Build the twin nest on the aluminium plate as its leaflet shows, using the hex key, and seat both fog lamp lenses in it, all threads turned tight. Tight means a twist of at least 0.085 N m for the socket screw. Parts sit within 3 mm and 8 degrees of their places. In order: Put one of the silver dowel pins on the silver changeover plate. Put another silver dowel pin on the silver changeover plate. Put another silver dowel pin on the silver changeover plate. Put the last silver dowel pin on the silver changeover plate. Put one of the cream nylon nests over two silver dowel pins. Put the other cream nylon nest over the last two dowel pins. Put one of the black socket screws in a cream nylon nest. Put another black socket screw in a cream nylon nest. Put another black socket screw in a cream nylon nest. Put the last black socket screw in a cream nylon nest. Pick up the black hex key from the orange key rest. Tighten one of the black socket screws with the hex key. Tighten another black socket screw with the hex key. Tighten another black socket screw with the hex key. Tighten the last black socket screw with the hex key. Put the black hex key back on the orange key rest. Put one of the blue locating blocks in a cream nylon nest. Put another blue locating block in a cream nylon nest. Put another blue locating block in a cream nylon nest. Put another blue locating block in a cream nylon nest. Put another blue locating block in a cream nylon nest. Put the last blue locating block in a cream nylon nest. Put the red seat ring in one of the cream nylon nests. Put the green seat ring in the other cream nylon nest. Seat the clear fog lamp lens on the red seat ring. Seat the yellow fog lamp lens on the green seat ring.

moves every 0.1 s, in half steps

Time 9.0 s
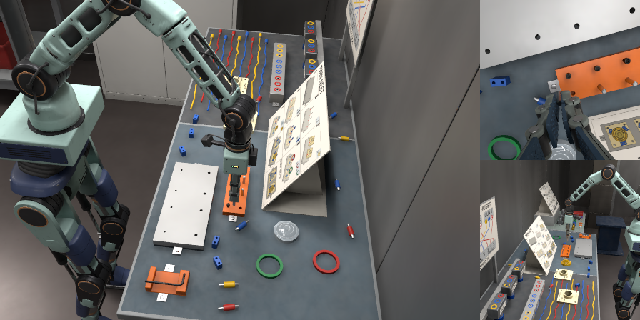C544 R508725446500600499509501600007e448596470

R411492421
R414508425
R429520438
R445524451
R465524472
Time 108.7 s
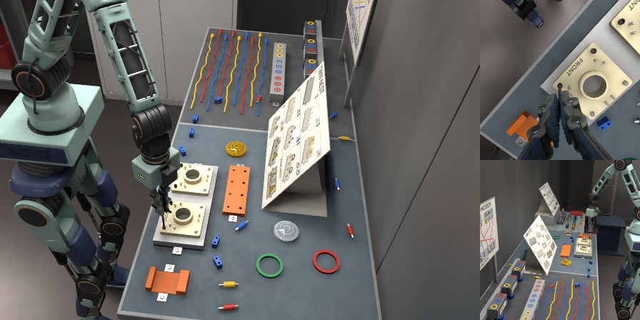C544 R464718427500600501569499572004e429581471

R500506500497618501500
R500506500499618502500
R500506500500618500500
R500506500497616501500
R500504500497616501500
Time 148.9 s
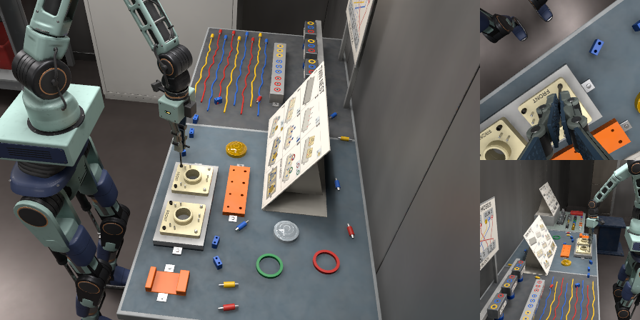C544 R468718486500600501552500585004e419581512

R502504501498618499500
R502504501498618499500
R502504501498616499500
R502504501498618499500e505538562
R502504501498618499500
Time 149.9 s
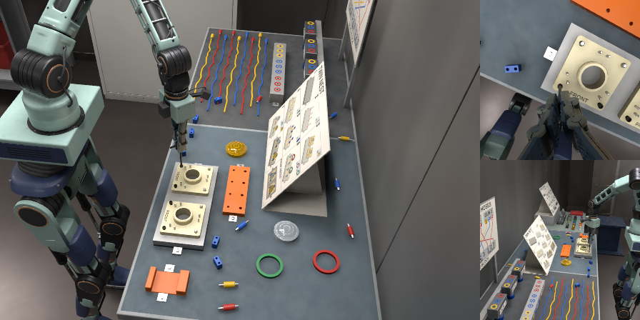C544 R469718486500600500555500416004e421597539

hold
hold
hold
R501492503500496500500
R501482503500486500500
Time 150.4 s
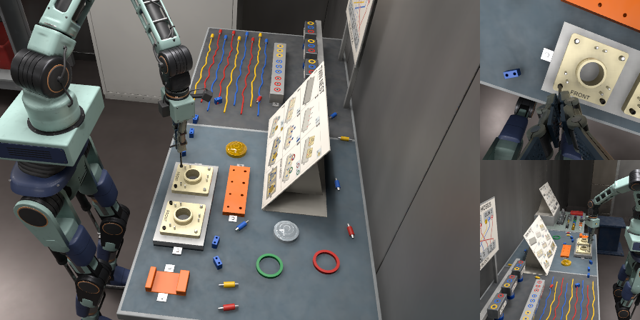C544 R469718486499600500550500413004e420598540

R501484503501452498500
R500494500500418500500e491468467
R498500499500396500500
R500500500500386500500
R498500499500382500500e496464445
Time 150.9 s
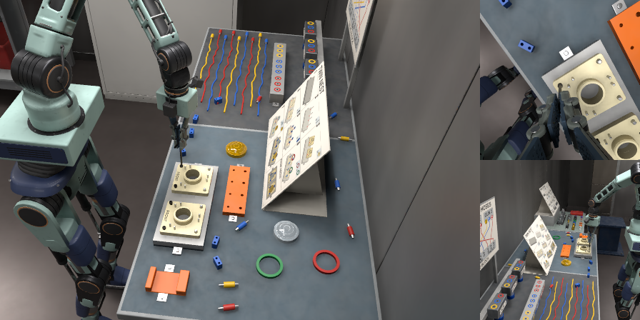C544 R469716486500600500596500472004e418589529

R498500499501380503500
R498500499499382502500
R500500500500382500500
R498500499502380501500
R498500499502380501500e498482453
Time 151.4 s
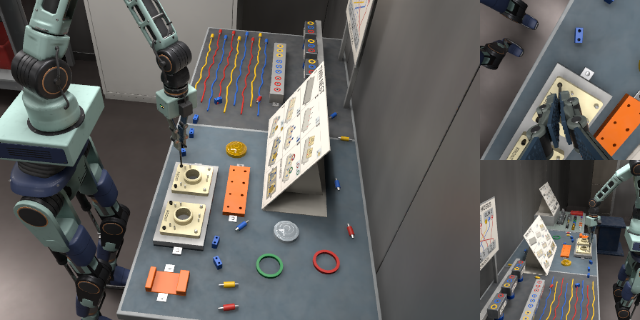C544 R468716486500600500567500574004e417580514

R500500500500380500500
R498500499500382500500
R499500497499382502500
R501500498501380503500
R502500501502382501500e503492470
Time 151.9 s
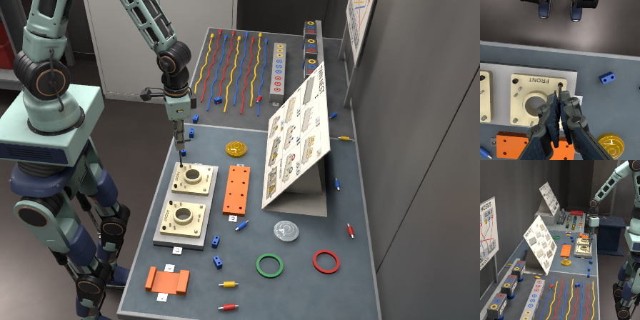C544 R468716486500600500463500593004e417577503

R501500498502380501500
R499500497500380500500
R501500498500380500500
R500500500502380501500
R502500501502382501500e499498481
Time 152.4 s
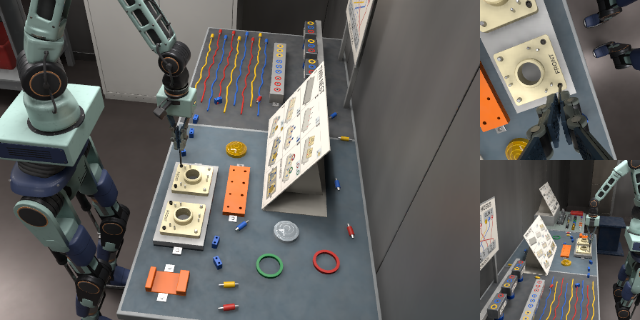C544 R469716486500600500400500507004e417576495

R502500501502380501500
R501500503500382500500
R500500500501388498500
R500500500502402501500
R500500500502442501500
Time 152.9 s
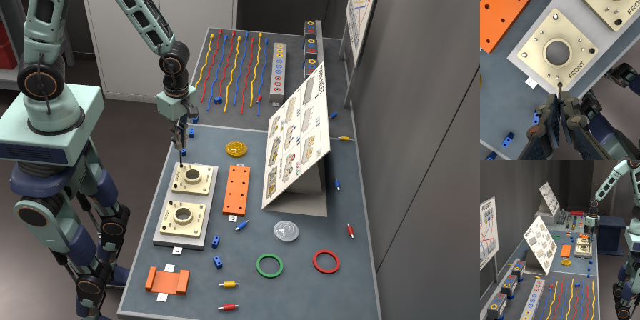C544 R469716486500600500444500417004e417575489

R502500501
hold
hold
R500502500500500500500
hold
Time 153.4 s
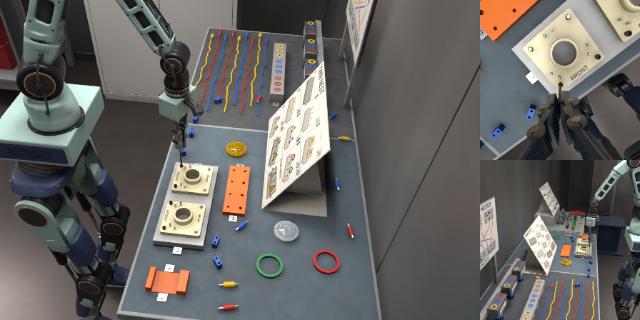C544 R469716486500600500452500412004e417575489

R500504500
R500508500
R500510500
R500510500500504500500
R500508500500526500500
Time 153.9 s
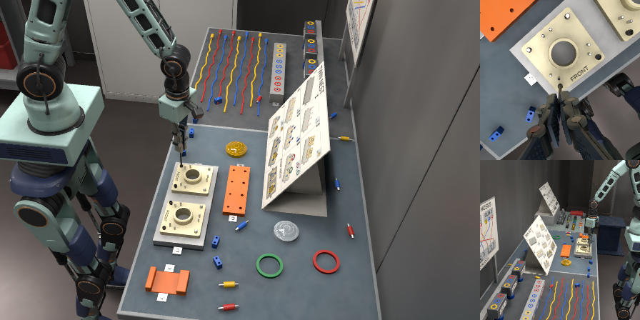C544 R469718486500600500449500414004e419576489

R500504500500556500500e504502518
R500504500498586499500
R499504502498608499500
R498504499498620499500
R500504500500622500500
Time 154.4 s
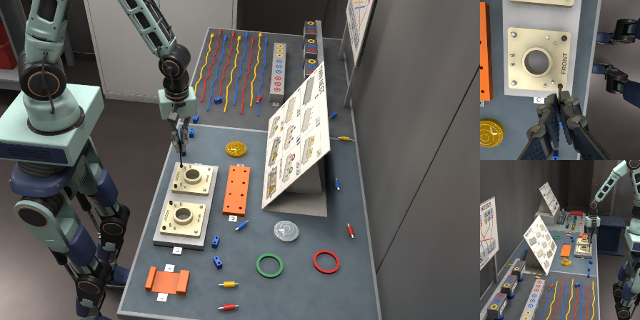C544 R469718486500600500401500486004e419576494

R500504500500622500500e503506531
R499504502498622499500
R499504502498622499500
R499504502500620500500
R501504503500620500500e504512539
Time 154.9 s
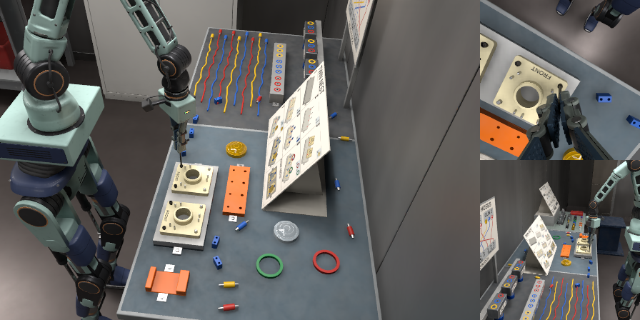C544 R468718486500600500445500584004e419578502

R501504503498622499500
R501504503498620499500
R502504501501622498500e504516546
R502504501501624498500
R503504504498620499500
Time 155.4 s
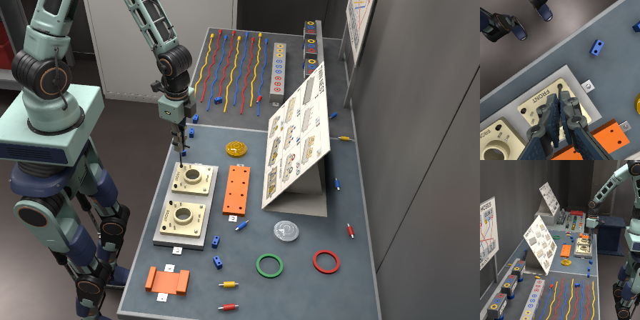C544 R468718486500600500552500586004e419581514

R503504504498620499500e505528557
R504504502499620497500
R504506502499622497500
R504506502501618498500e505538557
R504504502500598500500
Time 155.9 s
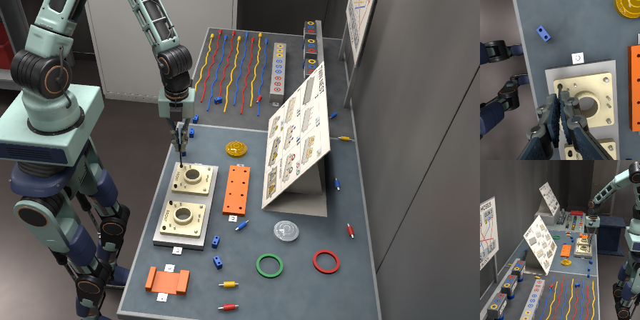C544 R468718486500600501600500494004e420589529

R504504502498574499500
R504504502499544497500
hold
hold
R504502502500492500500
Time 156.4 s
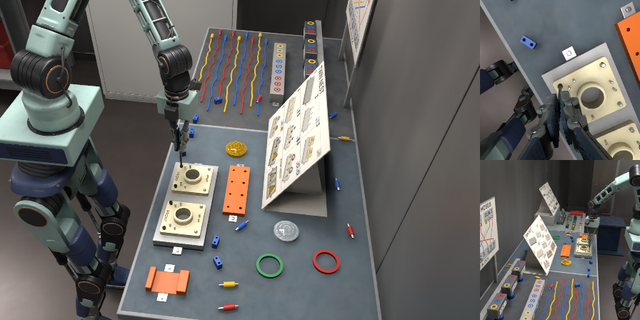C544 R468718486500600500595500470004e420593533

R504498502500482500500
R504490502501484498500
R502482501
R501476498501494498500
R498478495500486500500
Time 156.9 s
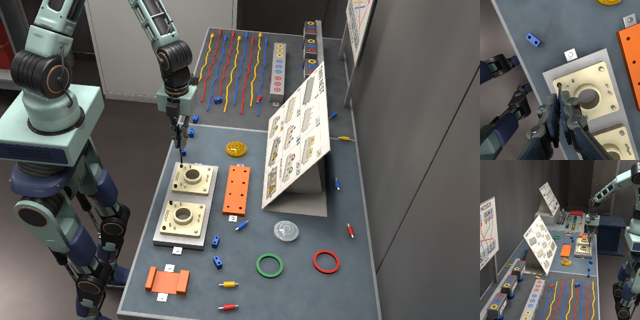C544 R469715486500600500598500481004e417590531

R499480490500462500500
R499484486500438500500
R499486481499412502500e495468451
R498486478499394502500e495466443
R499488477499386502500e493466434
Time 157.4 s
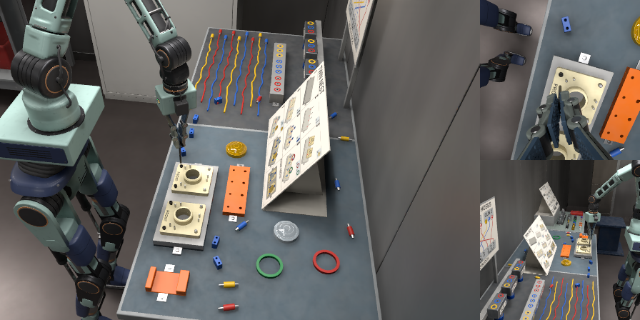C544 R468710482500600500585500553004e415582520

R497490476502382501500e492470432
R496492477502382501500
R498494478499382502500
R498496478499384502500
R498496478500384500500e496488457
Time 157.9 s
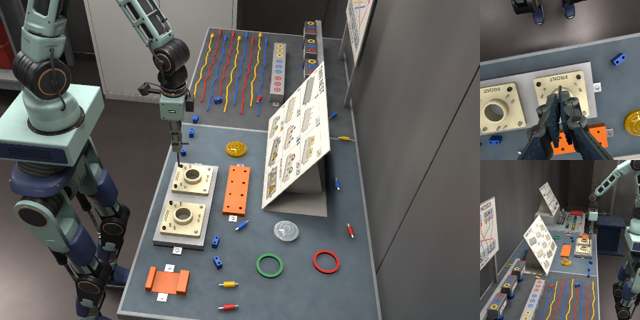C544 R468708475500600500491500600004e413576503

R498498478500384500500e496490461
R496498477500382500500e497494464
R498500478502382501500
R498502478502382501500
R498506478500382500500
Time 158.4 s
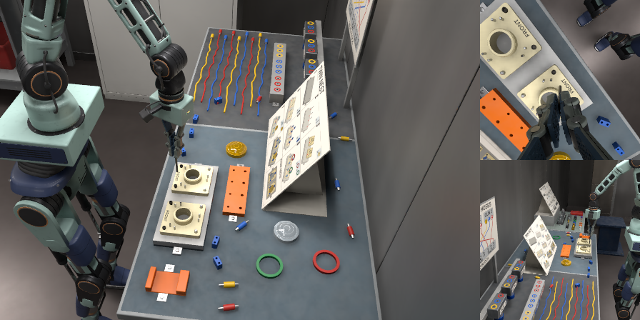C544 R468708469500600500407500536004e413574493

R498508478500382500500
R497510480500390500500
R498514483500402500500e511504488
R498516487500420500500e515506494
R499516493500438500500
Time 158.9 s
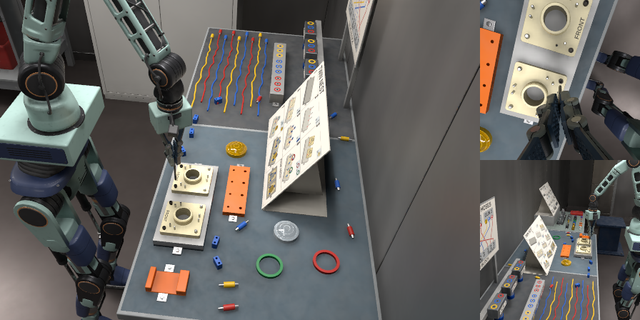C544 R467712465500600500414500449004e416574488

R498518495500460500500
R499518497500480500500
R500512500500492500500
hold
hold
hold
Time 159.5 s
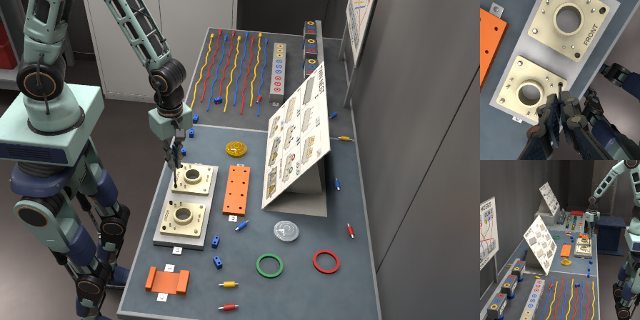C544 R467715464500600500422500438004e419576487

R498502499
R499504497
R501504498
R500506500
R500510500
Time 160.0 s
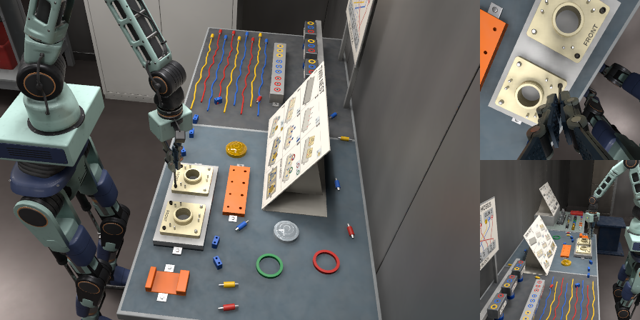C544 R467716464500600500422500438004e420576487

R500510500500504500500
R500506500500534500500
R498504499500570500500
R498504499500598500500
R497504501500612500500e510508531
